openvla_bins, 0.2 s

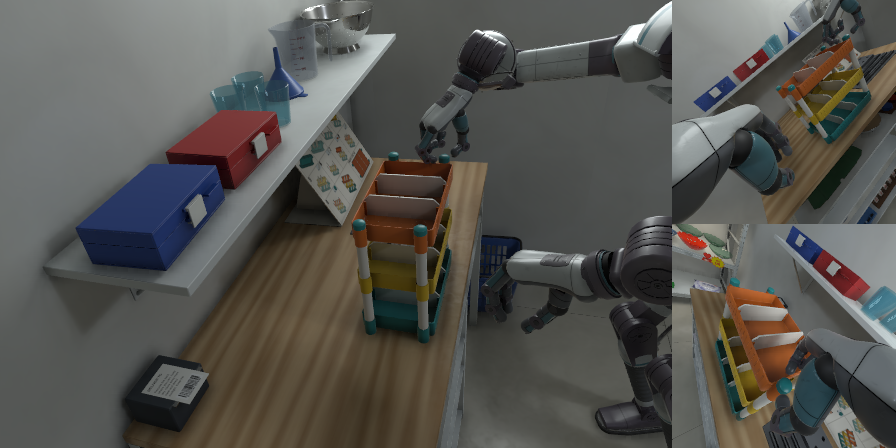R 256 -155 1229, 12 82 56, -92 30 -24, 24, tips 24 27 134, 25 87 135, 9 55 86. L 291 147 823, -11 76 64, 78 47 -41, 20, tips 22 -38 153, 34 -78 154, 9 -78 154. Base. Camera 883, -12 -82 -55

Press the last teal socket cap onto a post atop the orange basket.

128 126 126 128 128 128 46 128 129 128 128 128 128 128 127 132 128 128 128 128 128 128 44 128 128 128 128 128 128 128 128 128 128 128 128
